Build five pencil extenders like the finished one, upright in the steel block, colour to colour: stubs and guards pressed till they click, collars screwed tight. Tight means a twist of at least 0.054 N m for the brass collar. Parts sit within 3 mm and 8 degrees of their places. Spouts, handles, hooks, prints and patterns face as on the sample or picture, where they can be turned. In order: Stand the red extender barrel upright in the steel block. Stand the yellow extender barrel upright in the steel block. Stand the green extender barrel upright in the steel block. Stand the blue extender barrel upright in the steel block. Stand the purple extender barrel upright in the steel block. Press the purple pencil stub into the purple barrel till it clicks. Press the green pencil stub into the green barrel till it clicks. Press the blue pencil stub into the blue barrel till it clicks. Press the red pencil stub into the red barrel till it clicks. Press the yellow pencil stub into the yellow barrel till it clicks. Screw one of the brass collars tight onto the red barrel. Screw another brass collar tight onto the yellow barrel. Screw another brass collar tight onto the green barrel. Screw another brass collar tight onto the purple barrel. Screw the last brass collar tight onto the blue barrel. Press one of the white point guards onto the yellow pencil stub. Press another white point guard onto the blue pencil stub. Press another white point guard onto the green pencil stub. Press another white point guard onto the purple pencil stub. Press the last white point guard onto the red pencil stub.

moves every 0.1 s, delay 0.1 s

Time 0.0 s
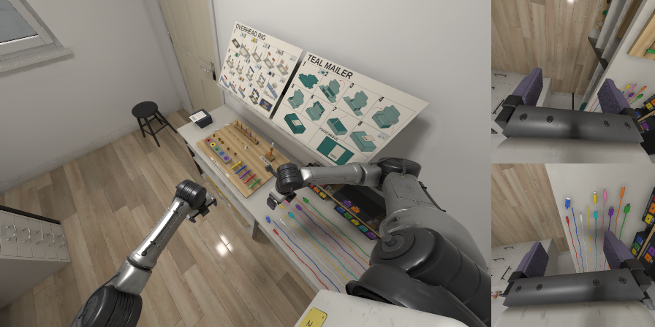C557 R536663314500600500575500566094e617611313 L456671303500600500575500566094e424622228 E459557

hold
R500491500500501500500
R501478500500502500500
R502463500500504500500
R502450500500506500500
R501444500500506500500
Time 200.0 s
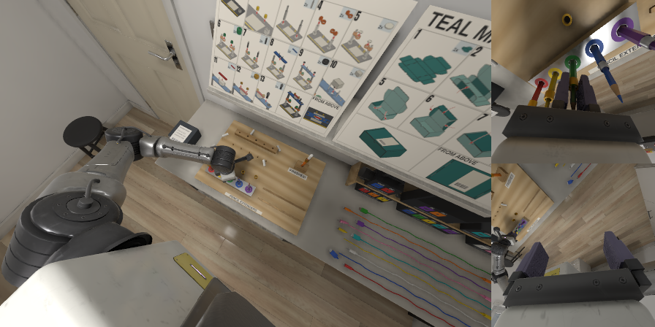C570 R589558213500600500550500413094e619550147 L483676302500600500525500403016e402622312 E537569

L500500500500522500500
L500500500500544500500
L500500500500552500500
L500500500500553500500
L500500500500553500500
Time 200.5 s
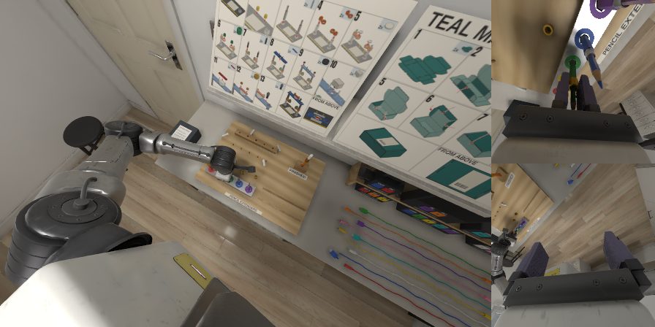C570 R589558213500600500550500413094e619550147 L482676302500600500464500407016e403619316 E537569

L500500500500553500500
L500500500500553500500
L500500500500553500500
L501500500500553500500
L501500500500553500500
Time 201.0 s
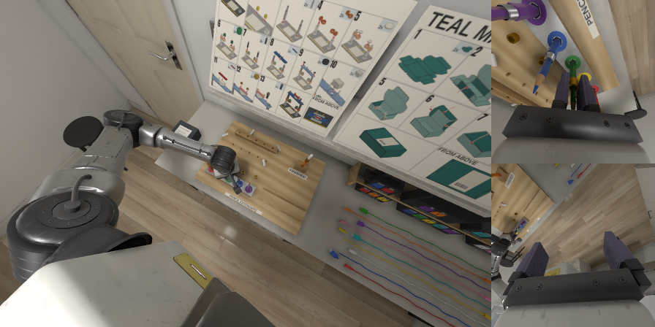C570 R589558213500600500550500413094e619550147 L482676302500600501402500481016e405613321 E537569

L501500500499553500500
L500500500499553500500
L500500500500553499500
L500500500500551499500
L501500500500540500500
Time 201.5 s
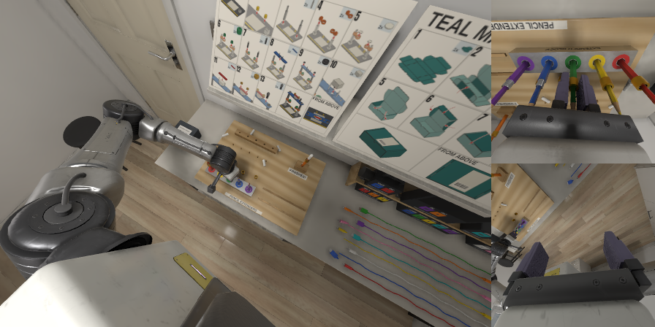C570 R589558213500600500550500413094e619550147 L482676302500600501430500572016e407607325 E537569

L501500500500528500500
L500500499500514500500
L500500499500505500500
hold
hold
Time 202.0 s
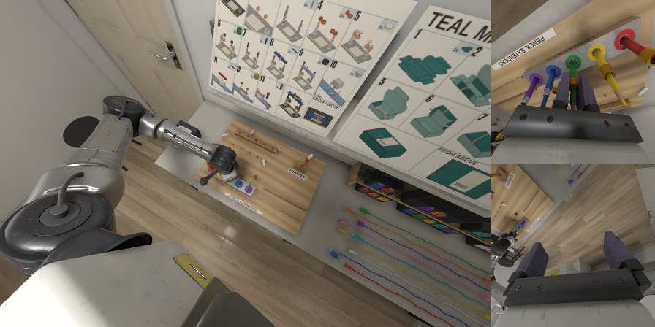C570 R589558213500600500550500413094e619550147 L482676302500600501459500591015e409605326 E537569

L500500500500501500513
hold
hold
hold
hold
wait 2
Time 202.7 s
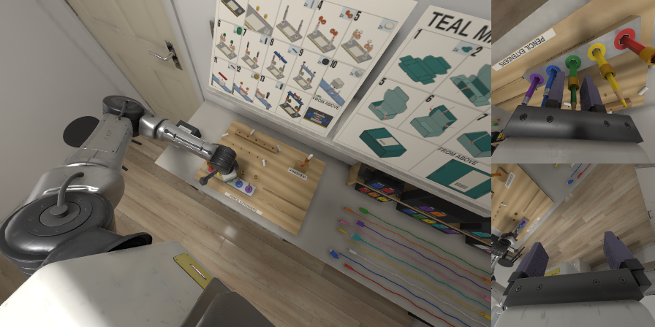C570 R589558213500600500550500413094e619550147 L482676302500600501460500591028e408605326 E537569

hold
L506495502
L512489505
L518481508
L521477510500497500500
L524485513500483500500
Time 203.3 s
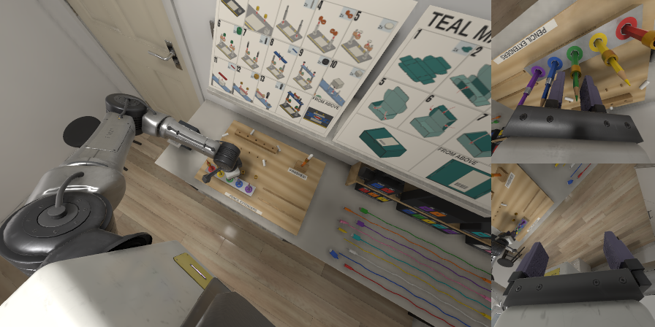C570 R589558213500600500550500413094e619550147 L487671304500600501460499592028e412604328 E537569

L525496516500467500504
L527505516499458500500e521510500
L528509517500454500500
L530513516501452500500
L529517510500452500500
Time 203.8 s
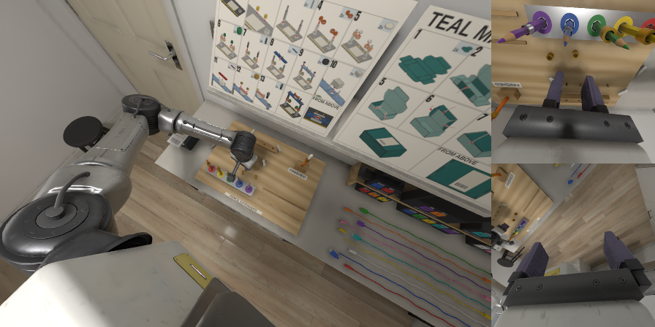C570 R589558213500600500550500413094e619550147 L501669313500600500415500552032e423607329 E537569

L526522500500453500500
L522524491501453500500
L516525482501453500500
L509524478501454499500
L504522481500461499500
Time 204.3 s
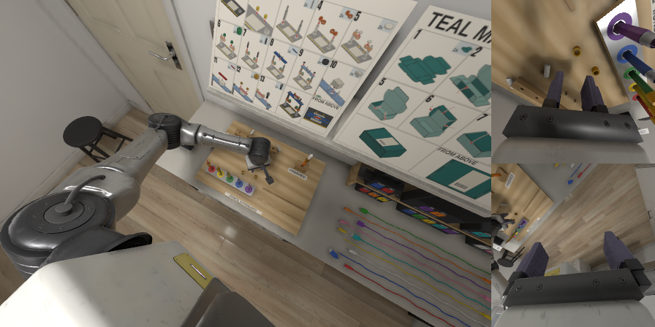C570 R589558213500600500550500413094e619550147 L514681311499600500406499466032e435621322 E537569

L502519486500470500500
L501518493500484500500
L500518497500495500500
L499511500
hold
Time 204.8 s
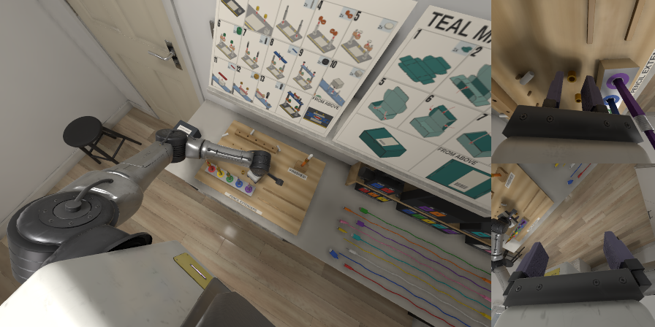C570 R589558213500600500550500413094e619550147 L516692305500600500431500428032e436630315 E537569

hold
L500500500
L500501500
L500505500
L501509500
L501512500
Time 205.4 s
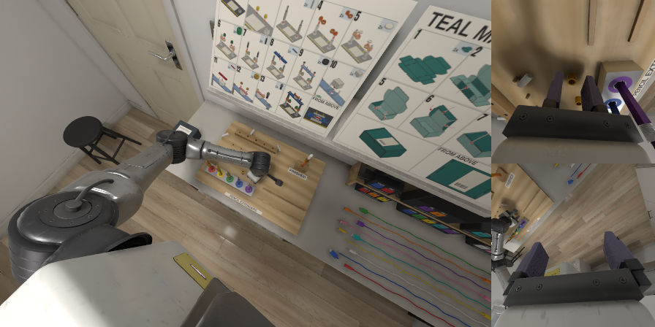C570 R589558213500600500550500413094e619550147 L516694305500600500431500428032e436631314 E537569

L500512500
L500508500
hold
hold
L500500500500500500468
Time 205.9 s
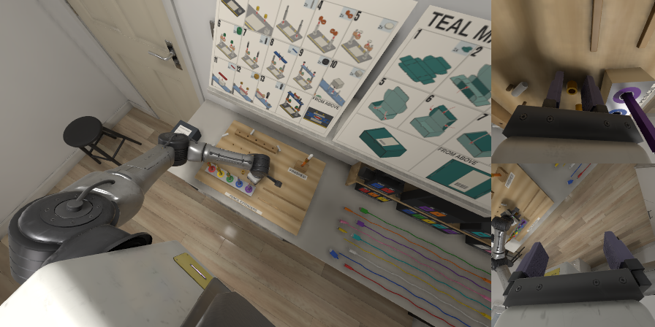C570 R589558213500600500550500413094e619550147 L516698305500600500431500428032e437632313 E537569

hold
hold
hold
hold
hold
hold
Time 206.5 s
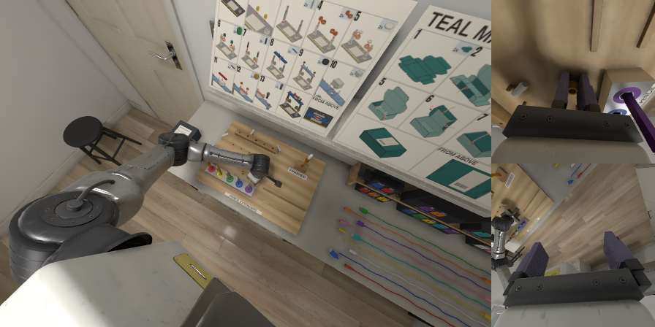C570 R589558213500600500550500413094e619550147 L516698305500600500431500428016e437632313 E537569

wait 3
L500494500
L500487500500498500500
L499479500500490500500
L499473499500481500500
L498462496500470500500
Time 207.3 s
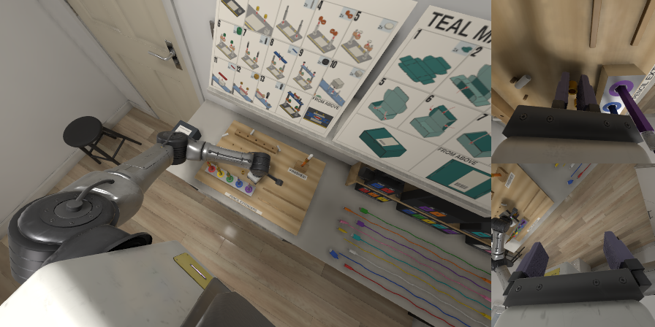C570 R589558213500600500550500413094e619550147 L516693305500600500435500424016e436631314 E537569

L496453493500462500500
L493449490500458500500e494499501
L491448486500456500500
L488451481500456501500e498497503
L486457477500459501500e500486512
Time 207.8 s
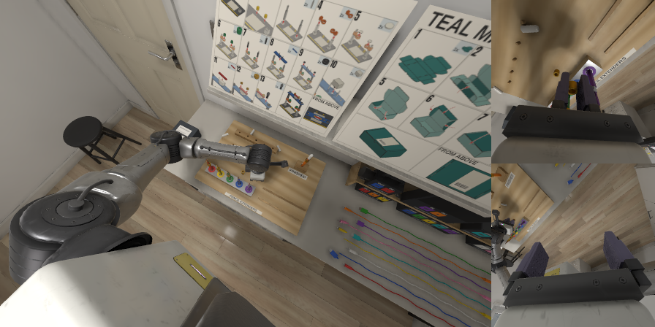C570 R589558213500600500550500413094e619550147 L513668300501600500500500400016e432631314 E537569

L487473479500467500500e499483515
L489489483499476500500e498486512
L493503489499487500500e498491507
L498509496e498495503
L500509500e499498501
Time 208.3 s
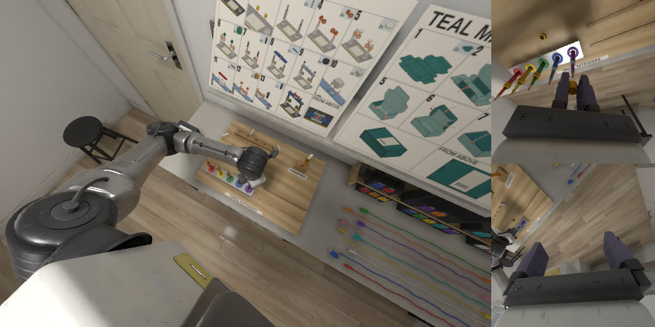C570 R589558213500600500550500413094e619550147 L507656291500600500551500414016e432624319 E537569

L500505501
L500502500
hold
hold
hold
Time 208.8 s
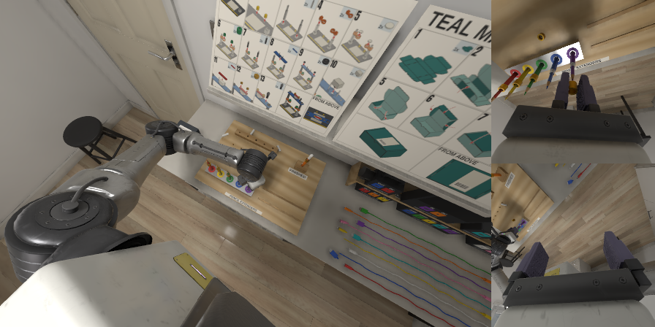C570 R589558213500600500550500413094e619550147 L507659291500600500551500414016e431624320 E537569

L500502500
L501506500
L501512500501500498500
L500517500503500495500
L498519499504500493500
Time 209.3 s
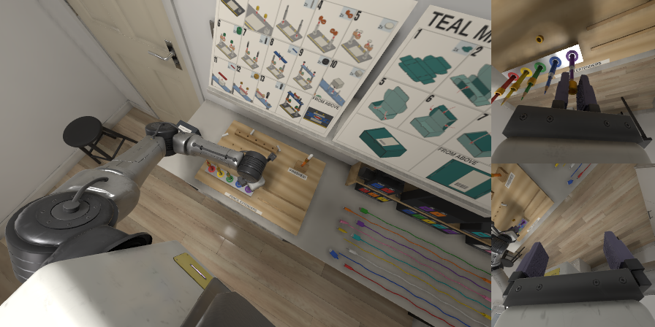C570 R589558213500600500550500413094e619550147 L507663291502600502551500414016e430625319 E537569

L498519499504500493500
L499515499503500495500
L499510500502500496500
L499505500
hold
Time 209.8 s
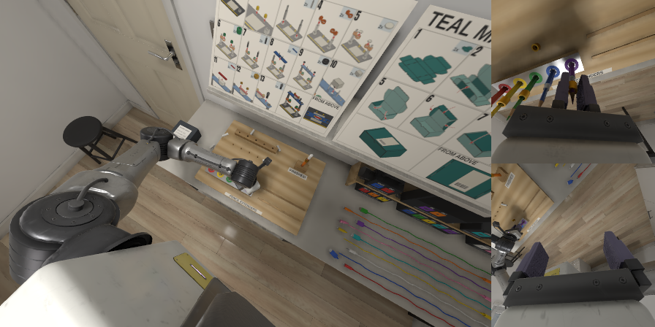C570 R589558213500600500550500413094e619550147 L506671290512599507551500414016e424628316 E537569

L500500500
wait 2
L500501500500498500500
L500502500500497500500
L501504500
L501505501
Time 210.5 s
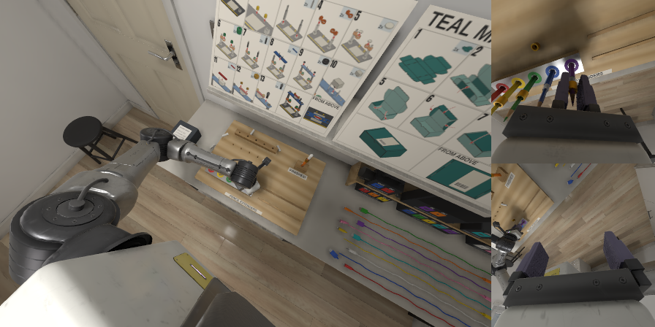C570 R589558213500600500550500413094e619550147 L506671290512599508553500415016e424628315 E537569

L501506501498500503500
L500505500495500508500
L501504500494500511500
L501504501496500508500
L501505500
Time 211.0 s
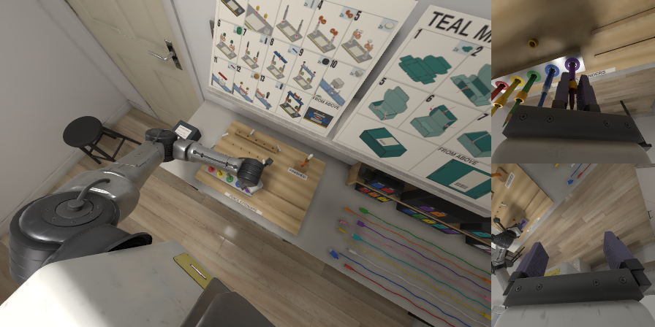C570 R589558213500600500550500413094e619550147 L507674291501600501553500415016e428629315 E537569

hold
L500500500
hold
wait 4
L499500500500503500500
L500501498500523500500
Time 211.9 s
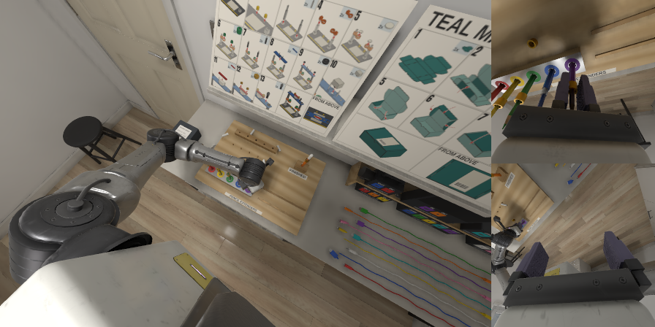C570 R589558213500600500550500413094e619550147 L507675291500600500553501415016e429629315 E537569

L501501497500545500500
L501501497499556500500
L500501496499557500500
L499501496500557500500
L498501496500557500500
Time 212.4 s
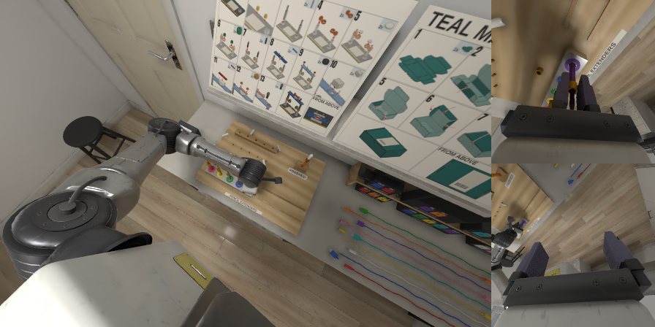C570 R589558213500600500550500413094e619550147 L507675289500600500469500405016e432623320 E537569

L498501497500557500500e508481513
L497501497500557500500
L497501498500556500500
L497501499500556500500
L496501500500557500500
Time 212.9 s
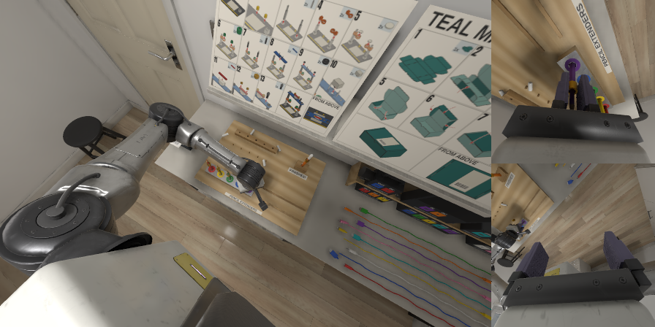C570 R589558213500600500550500413094e619550147 L506675288500600500402500482016e436613327 E537569

L496501500500557500500
L497501501500557500500
L497501502500557500500e510478509
L498501502500557500500
L499501503500557500500
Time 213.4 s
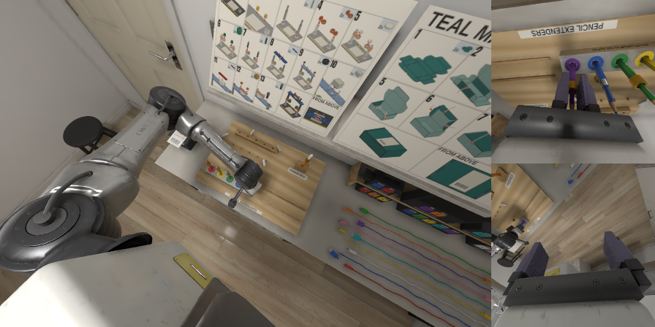C570 R589558213500600500550500413094e619550147 L504675288500600500437500578016e440602332 E537569

L499501503500557500500
L500501503499557500500
L501501503499557500500
L501501503500553500510
L501501501500534500509
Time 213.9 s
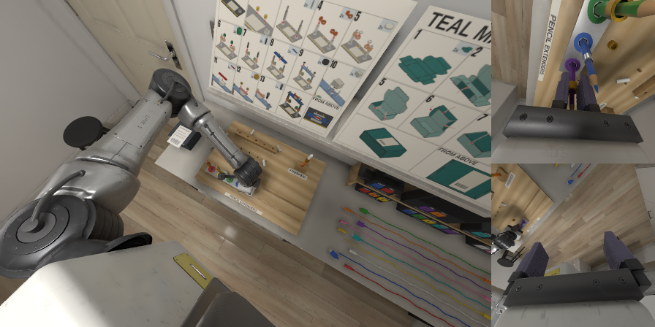C569 R589558213500600500550500413094e619550147 L503675290500600500538500592016e447591335 E537569

hold
hold
L500501499500500500500
hold
hold
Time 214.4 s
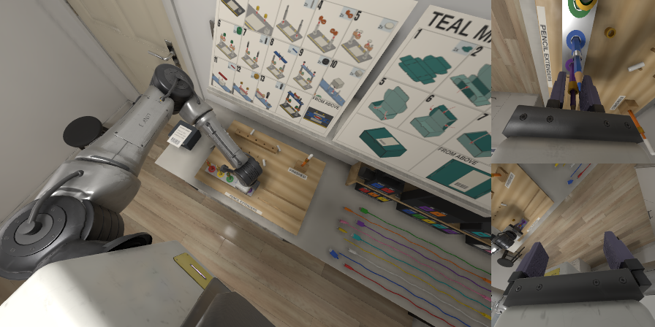C570 R589558213500600500550500413094e619550147 L503676290500600500556500583025e449588336 E537569

hold
L503499498500475500500
L506498497500450500500
L504499497500441500500
L502500499500441500500
L500501500500441500500
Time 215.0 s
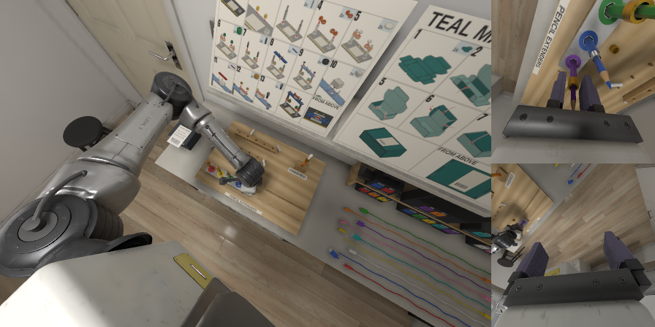C570 R589558213500600500550500413094e619550147 L505675289500600500500500600025e446594334 E537569

L500500500500441500500
L500500500501441500500
L500500500501441500500
L500500499500441500500
L500500500500440500500
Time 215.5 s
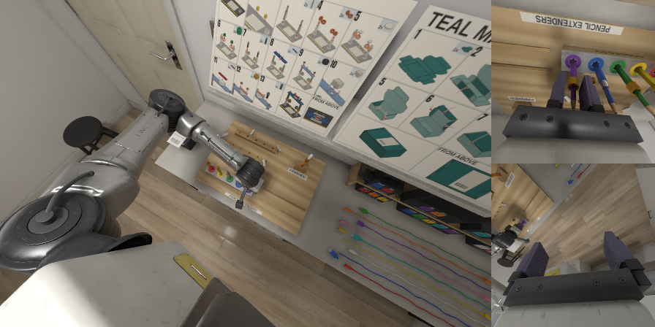C570 R589558213500600500550500413094e619550147 L505675290500600500410500544025e439605331 E537569

L500501500500440500500e490517492
L500501500500440500500
L500500500500441500500
L500500500501441500500
L500500500501441500500
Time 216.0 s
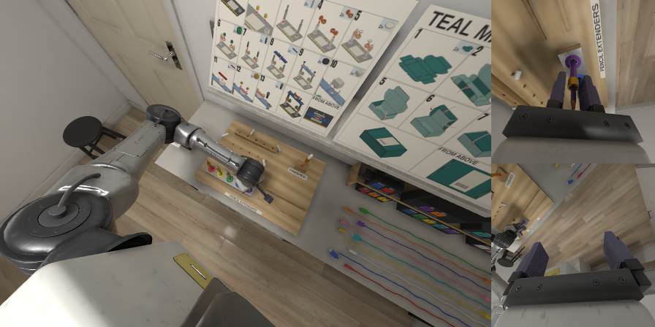C570 R589558213500600500550500413094e619550147 L505675290500600500422500437025e433615326 E537569

L500500500500441500500
L500500500500441500500
L500500500500441500500e493517486
L500501499500440500500
L500501500501440500500
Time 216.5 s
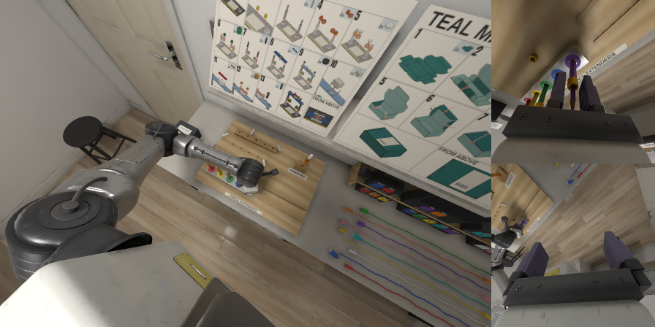C570 R589558213500600500550500413094e619550147 L505675289500600500522500402025e429625318 E537569

L500500499501441500500
L500500500500441499500e495518482
L500500500500441499500
L500500500500441500500
L501500499500441500500
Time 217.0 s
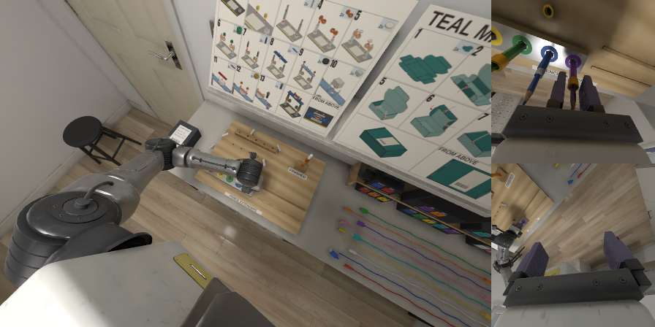C570 R589558213500600500550500413094e619550147 L505675290500600500597500478025e426636308 E537569

L500500500500440500500
L500500500500440500500e500520471
L500501500501445500475
L500501500501466500500
L500500500500488500500
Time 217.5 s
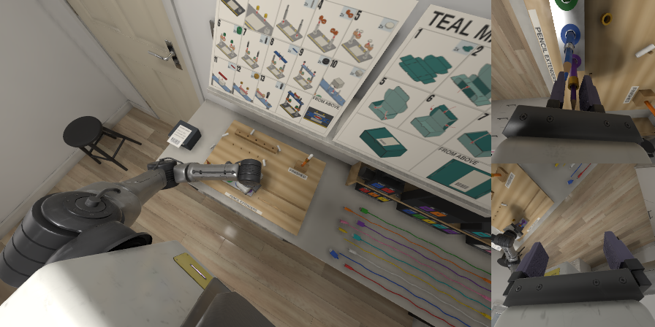C570 R589558213500600500550500413094e619550147 L505675290500600500564500577025e426648292 E537569

hold
hold
hold
hold
hold
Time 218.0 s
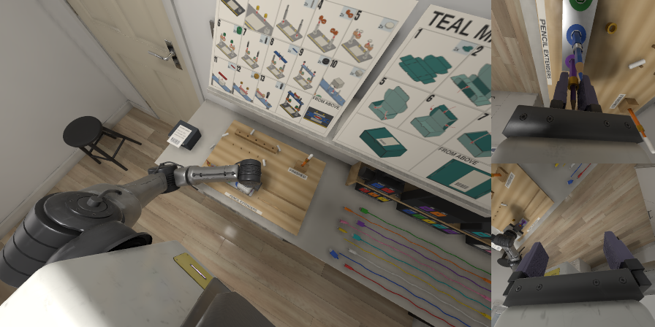C570 R589558213500600500550500413094e619550147 L505675290500600500555500583017e426649290 E537569

hold
hold
L500500500500525500500
L500500500500550500500e498481530
L500500500500558500500
L500500500500559500500
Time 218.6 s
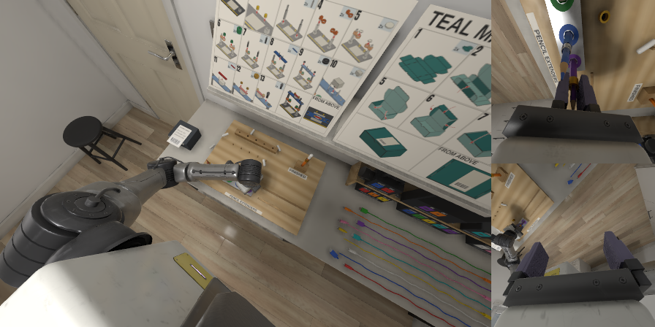C570 R589558213500600500550500413094e619550147 L505675289500600500582500558016e425645296 E537569

L500500500500559500500
L500500500500559500500
L500500500500559500500e504478525
L500500500500558500500
L500500500500558500500
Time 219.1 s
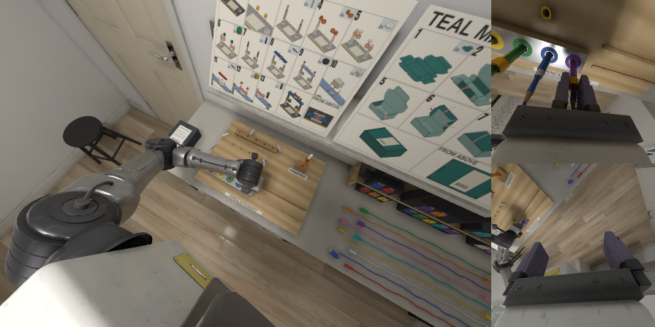C570 R589558213500600500550500413094e619550147 L505675289500600501588500452016e426633311 E537569

L501500500500559500500
L501500500500560501500
L500500500500559501500
L500500500499559500500e508478516
L500500500499559500500
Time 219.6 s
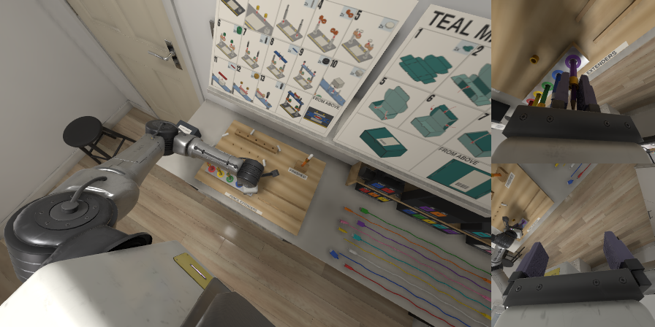C570 R589558213500600500550500413094e619550147 L505675290500600501496501400016e430623320 E537569

L500500499500559500500
L500500499500559500500
L500500499500559500500
L500500500500559500500
L500500500500559500500
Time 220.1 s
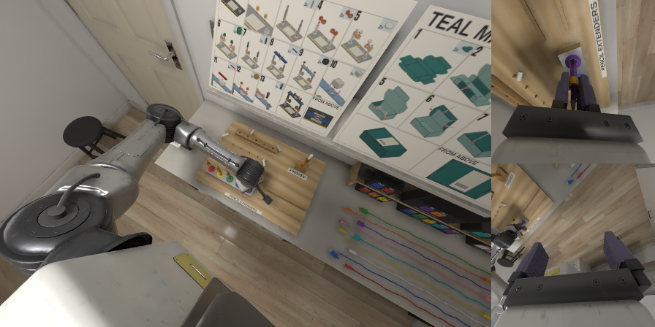C570 R589558213500600500550500413094e619550147 L505675290500600501408500460016e435613327 E537569

L500500500500559500500
L500500499500559500500e513479509
L500500499500558501500
L500500500500559501500
L500500500499559500500
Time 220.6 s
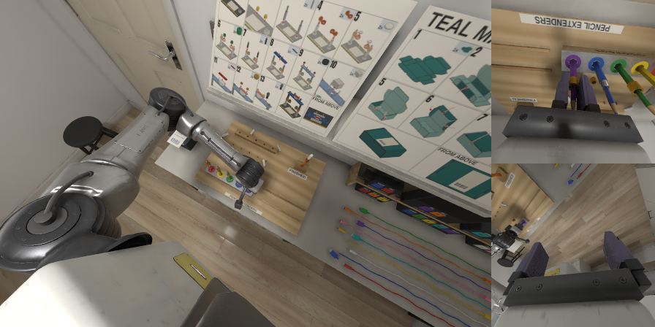C570 R589558213500600500550500413094e619550147 L505675289500600501424499564016e441602332 E537569

L500500500499559500500
L500500499500559500500
L500500499500559500500
L500500500500555500510
L500500500500534500509
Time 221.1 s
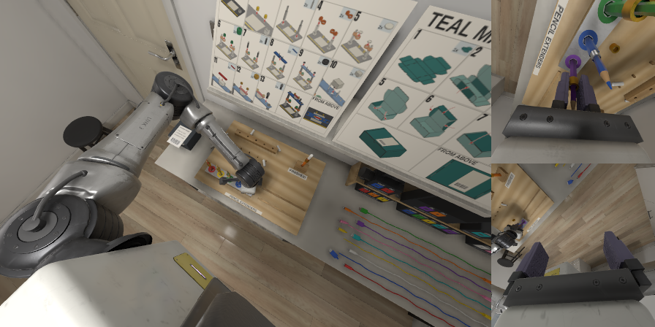C570 R589558213500600500550500413094e619550147 L505675289500600500524500597016e449592335 E537569

L500500500500512500500
hold
hold
hold
L500500500500475500500
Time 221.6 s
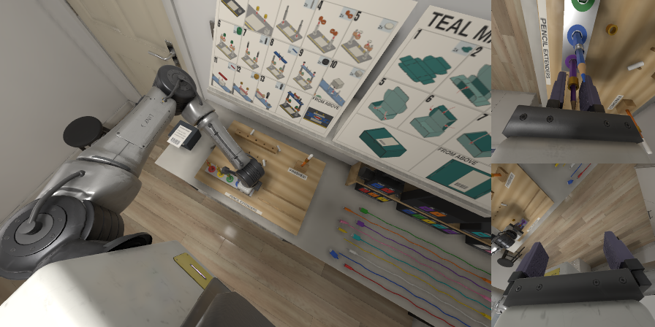C570 R589558213500600500550500413094e619550147 L505675290500600500552500585025e451589335 E537569

L500500500500450500500
L499500500500441500500
L500500500500440500500
L500500500500440500500
L500501500500441500500
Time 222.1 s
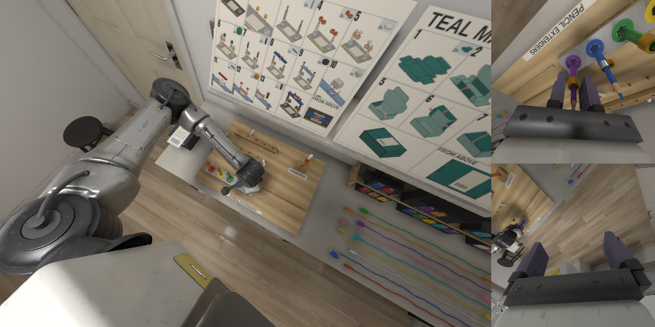C570 R589558213500600500550500413094e619550147 L505675289500600500463500593025e445597334 E537569

L500501500500441500500
L500500500500440500500
L500500500501441500500e490517493
L500500500501441500500
L500500500500441500500
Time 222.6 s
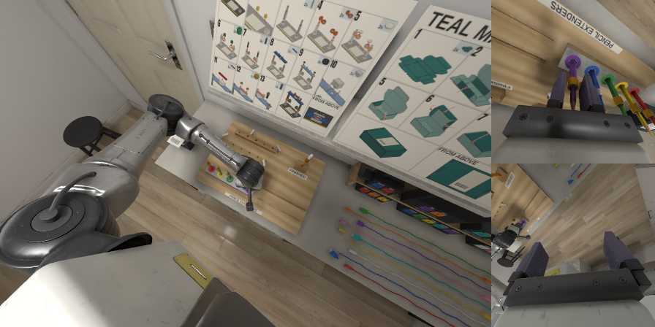C570 R589558213500600500550500413094e619550147 L505675290500600500400500508025e438608330 E537569

L500500500500440500500
L500500500500441500500
L500500500500441500500
L500501500500441500500e492517489
L500501499501441500500
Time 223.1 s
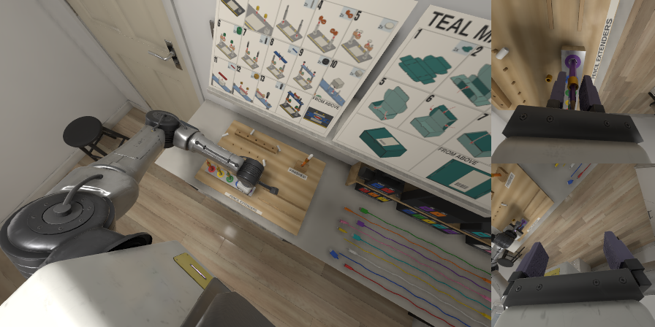C570 R589558213500600500550500413094e619550147 L505675290500600500450500413025e432618324 E537569

L501500499501440500500
L500500500500440500500
L500500500500441500500
L500500500500441500500e494517484
L500500499500441500500
